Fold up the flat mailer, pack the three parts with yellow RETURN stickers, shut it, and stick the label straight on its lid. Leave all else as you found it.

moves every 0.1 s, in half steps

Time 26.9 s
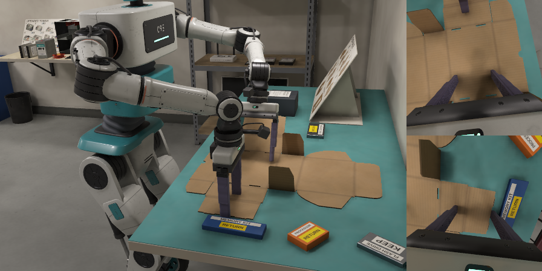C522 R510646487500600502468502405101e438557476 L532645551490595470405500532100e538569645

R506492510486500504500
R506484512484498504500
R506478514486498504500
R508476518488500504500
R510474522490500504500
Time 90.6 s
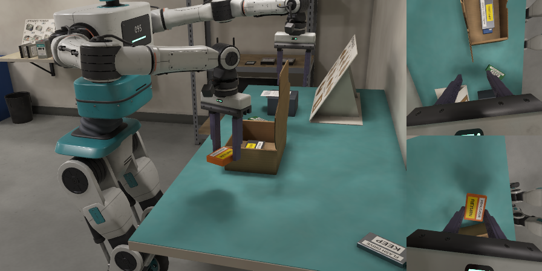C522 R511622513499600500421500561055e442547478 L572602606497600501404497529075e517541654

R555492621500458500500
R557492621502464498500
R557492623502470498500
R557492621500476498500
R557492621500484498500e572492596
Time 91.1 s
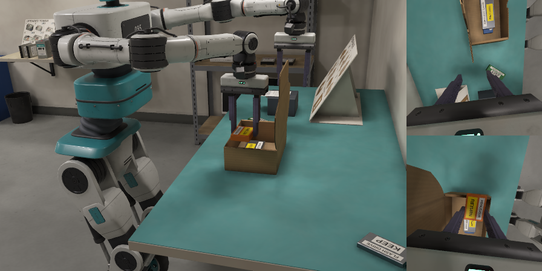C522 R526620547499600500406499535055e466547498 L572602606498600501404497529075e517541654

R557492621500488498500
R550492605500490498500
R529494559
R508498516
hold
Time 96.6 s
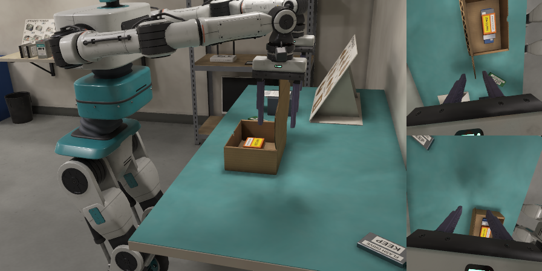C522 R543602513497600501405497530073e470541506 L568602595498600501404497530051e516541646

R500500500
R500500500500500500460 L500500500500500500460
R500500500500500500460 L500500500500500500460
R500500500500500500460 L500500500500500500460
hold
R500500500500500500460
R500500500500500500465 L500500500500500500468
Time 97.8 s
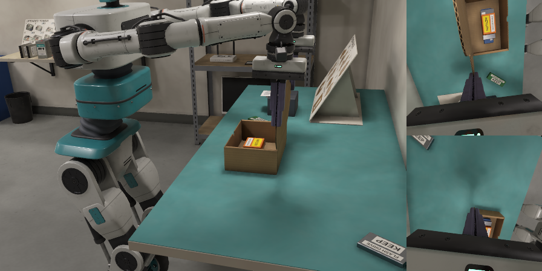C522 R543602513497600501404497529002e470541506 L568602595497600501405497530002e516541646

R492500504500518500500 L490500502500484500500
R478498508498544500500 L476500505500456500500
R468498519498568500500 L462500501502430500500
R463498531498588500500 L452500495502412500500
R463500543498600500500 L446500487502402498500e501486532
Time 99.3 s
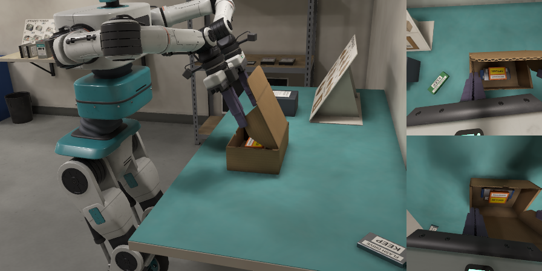C522 R524612537544588486538496592002e453538486 L538612586545588487479496402002e516535667

R478544504485498460500 L480544508489502458500
R482546502483496458500 L484544508491504456500
R486546500481494460500 L488544508491504456500
R490534500487496470500 L492532504493504468500
R496516500494498486500e508518506 L498514500498502484500
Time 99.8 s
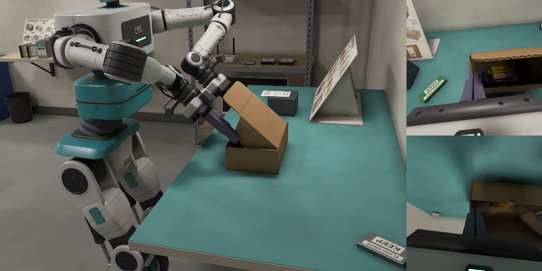C522 R519623538572566478533496594002e453550485 L534623588572566478474496404002e517545663

hold
L502498498500500500500
hold
R502500500500500500522
hold
L500498500
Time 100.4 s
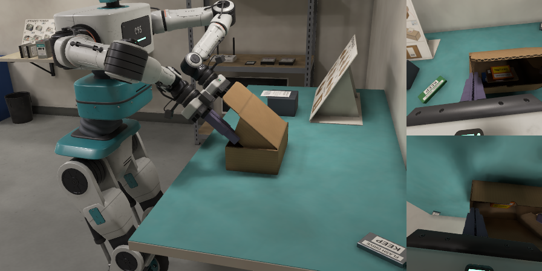C522 R519623538572566477533496594002e454550486 L535623588572566478474496404002e517546663

hold
hold
hold
R484490502504500512500
R456472509511500532500
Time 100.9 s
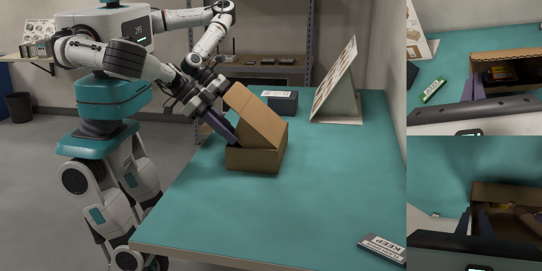C522 R517621538567571479533497594024e453549485 L535623588572566478474496404002e517546663

R442466487513500546500
R445478439515500552500
R468472427507482544500
R497448454491448532500
R516430480480424522500e472456497
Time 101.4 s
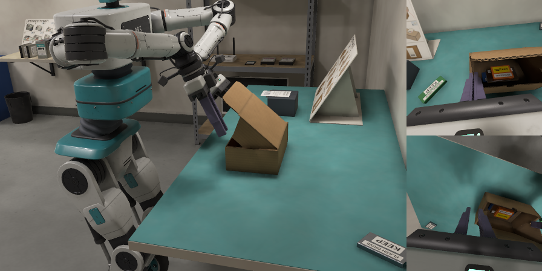C522 R509610527539592491509506599024e436537476 L535623587572566478474496404002e517546663

R520424488476416521500
R518428492476416521500
R516434504476416521500
R516438518476416519500
R515442532476416519500
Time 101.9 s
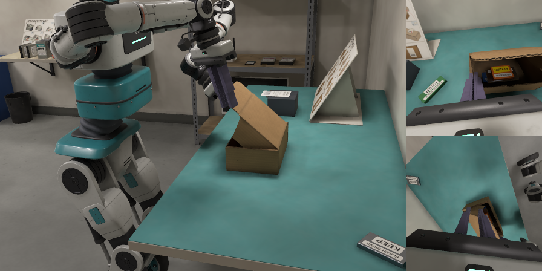C522 R514591528526597497434520573024e438528480 L535623588572566478474496404002e517546662

R515448552478418518500e557462551
R520454576480424518500
R528466599484444512500
R535486615492472506500
R535514613498490502500
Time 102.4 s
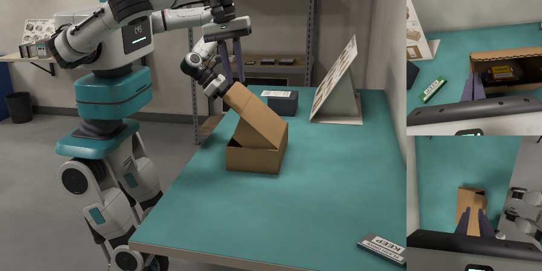C522 R521583553516599495406516529024e458520499 L535623588572566478474496404002e517546662

R530544595
R521546564
R509526528
hold
hold
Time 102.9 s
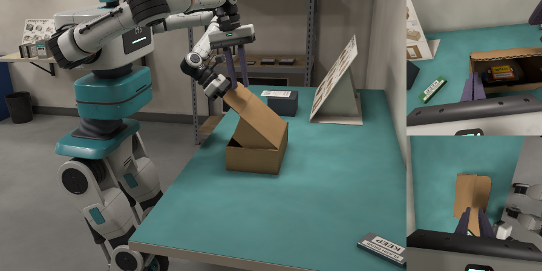C522 R524590565516599495406517529024e467522510 L535623588572566478474496404002e517546663

hold
hold
hold
R500500498
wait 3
R500500500500500500476 L500500500500500500540
L500500500500500500540
L500500500498500500540
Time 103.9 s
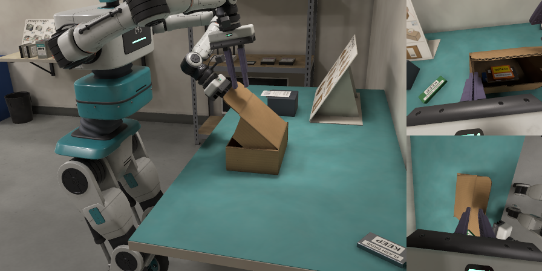C522 R524590564516599495406517529024e466522509 L535623588572566478474497404002e517546663

L500500500498500498540
L500500500500500498540
L500500500500500500539
hold
hold
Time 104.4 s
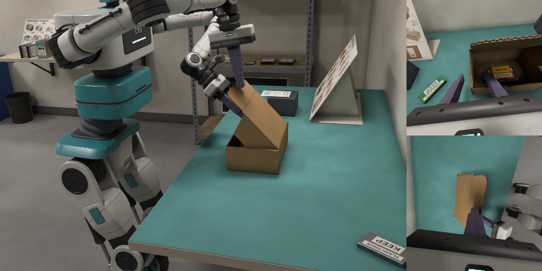C522 R524590564516599495406517529000e466522509 L535623588572566477474496404071e517546663

hold
hold
L488492504502500508500
L464478511508500522500e496462512
L461472527511500532500
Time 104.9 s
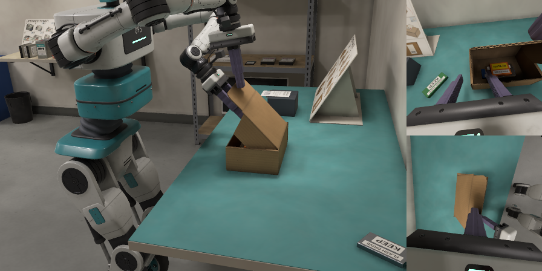C522 R524590564516599495406517529000e466522509 L530620589565574480474497404071e517542664

L477478549511500536500
L497486566511500536500
L512492576511500532500
L523498557511518524500
L534502517512554514500e475484563
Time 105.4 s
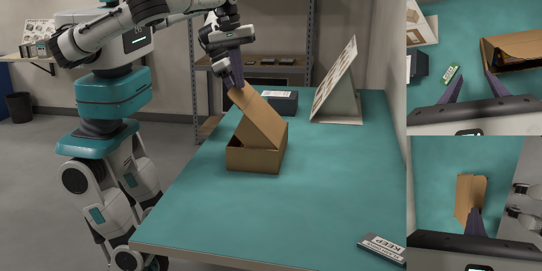C522 R524590564516599495406517529000e466522509 L532617605540590483464499407071e512536686

L542502491512578508500e483488534
L542502483510580504500e490498520
L538504485510578504500
R490512502 L538504485510578502500
R474528505e494500490 L536502485508578502500
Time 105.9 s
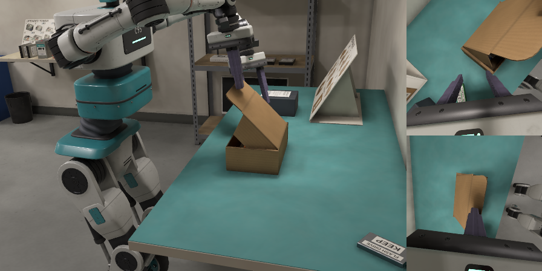C522 R523592565516599495406517529000e466522509 L543618601518594470411503455071e510536691

R464542505500502502500 L536502487508580504500
R460556507502502506500 L538504485510582504500e523538455
R458572511502500510500 L538508483510584502500e527552441
R460586511502500510500 L521522464508570502500
R464594511504500510500 L503540438506546502500
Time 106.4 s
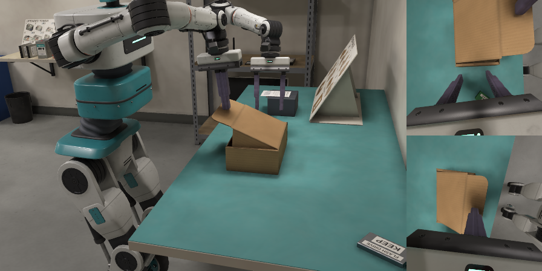C522 R512610567510599496405511530000e467528506 L550621593493596474403499523071e516546677

R468598509504500510500 L495548444504524498500
R470598509502500510500 L497548474
R480592506502500510500 L502534498
R498586502504500512500
R494568502
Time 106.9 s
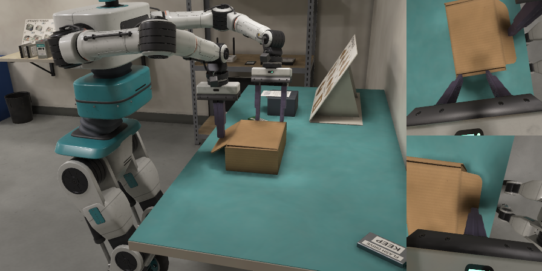C522 R508632569502600499405503530000e471542507 L550627587493596474405501530070e517550668

R468550509
R472528507
hold
R510496498498500498500e500488502
R522490494498500492500e500482504
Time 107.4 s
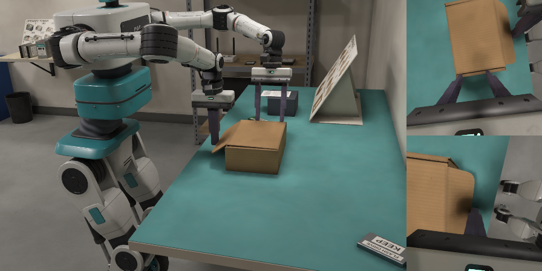C522 R503638570501600499405501530000e471545507 L550627587493596474405501530070e517551669

R532482491496500484500
R540474489494500478500
R546462487494500478500
R548450487494500480500
R548446487496502484500
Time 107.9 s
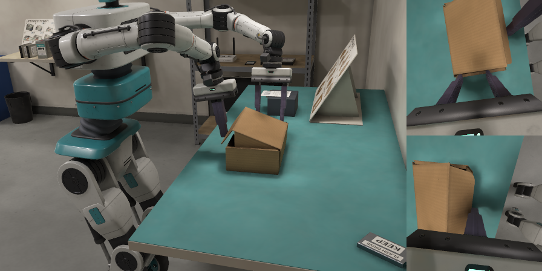C522 R512629567518598494406519528000e471538507 L550627587493596474404501529070e517551669

R546448487
R542462487
R534478489
R496476502
R444462517
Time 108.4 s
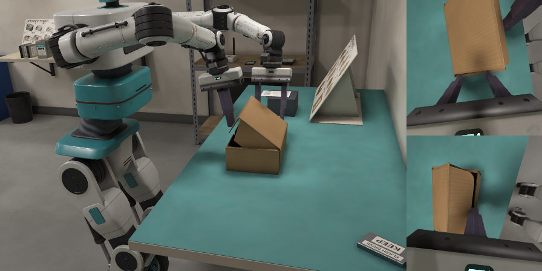C522 R515620566519598494407520529000e469534507 L550627587493596474404501529070e517551669

R432434522
R454408515e476444495
R500400500e476446499
R542404487
R546434487
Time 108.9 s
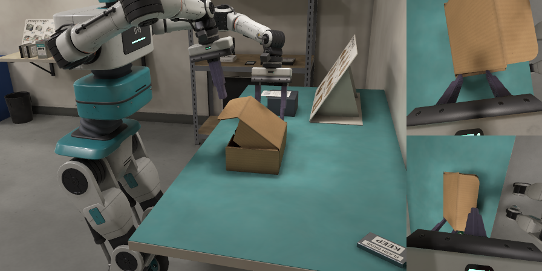C522 R512597567520598494407521529000e464522505 L550627587493596474404501529070e517551669

R522474494
hold
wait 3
R504504500
R506504500
hold
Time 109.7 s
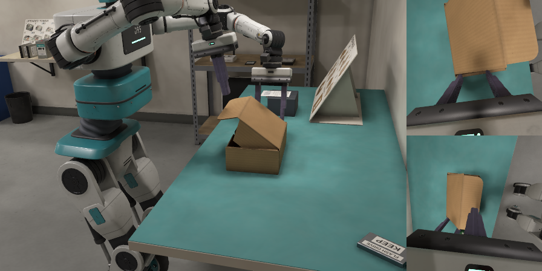C522 R513596567520598494407521529000e464521506 L550627588493596474404501529070e517551669

hold
R524506491500498498540
R546510485500496498540
R554514483498496498540
R552516485498498496540
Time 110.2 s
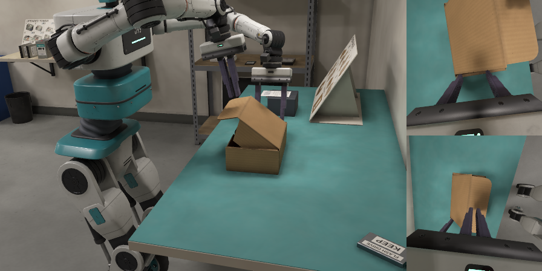C522 R521597564521597493406522527021e465523507 L550627587493596474404501529070e517551669

R540528489500498496540
R528542491500500498540
R516554496498500494500
R508558498
R514558496500500500500
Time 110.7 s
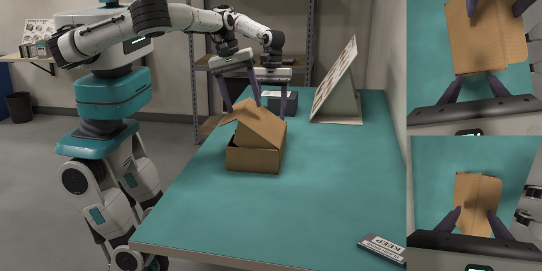C522 R527609563525597493407526526080e468529507 L550627588493596474404501529070e517551669

R528552491502500508500
R538540489504500516500
R538528489506500518500
R526522491504500510500
R512522496
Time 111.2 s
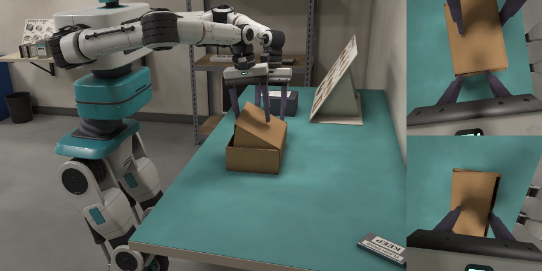C522 R533618561513599496405513527081e473538511 L550627587493596474404501529070e517551669

R502528498496500488500
R494532500496500484500e494496488
R480514504500500502500e496494494
R464492509507500524500e500496502
R440494517507500524500
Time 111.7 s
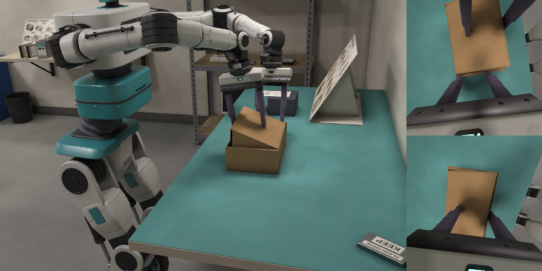C522 R530622562514599496405515527081e472538510 L550627587493596474404501529070e517550669

R428508522504500514500
R436526519
R458538513502500506500
R480534506
R494520500
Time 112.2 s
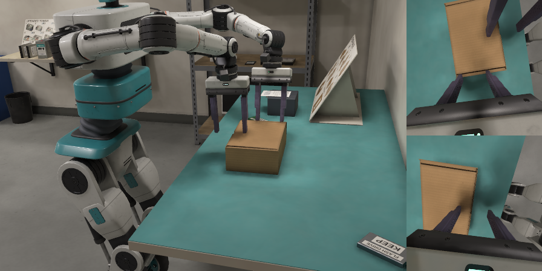C522 R516627566504600499404504527080e471540508 L550627587493596474404501529070e517551669

R500510500
hold
hold
R500470500 L500488504
R498438492 L500456504
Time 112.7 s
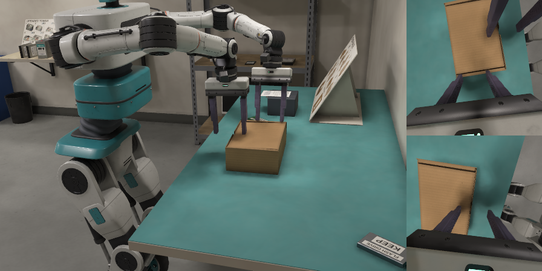C522 R515626566503600499404504527080e471539507 L550627588492596475404500530071e517550669

R485436452500506502500 L500430502
R466454411500514502500 L498436502
R457472385500518502500 L500464498
R453482379500518502500e416488416
R451486379500518502500e408492422
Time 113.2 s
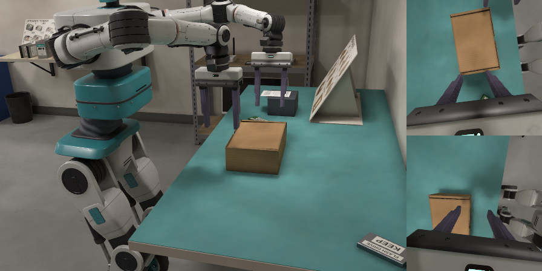C522 R507614543503600499408503539080e455533489 L550614588493597475404500530071e517544669

R451486379500518502500 L500500502
R453486377500518504500
R453486375500518504500 L500500500
R453486377500520504500
R455486387500518502500e415514470
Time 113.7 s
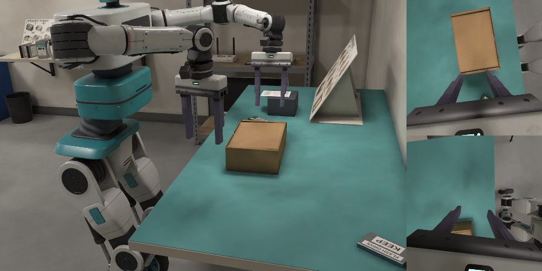C522 R494610509501600500416500554080e427536473 L550614588493597475404500530071e517544669

R472492429498510502500e450504485
R491498476
R502500498
hold
hold
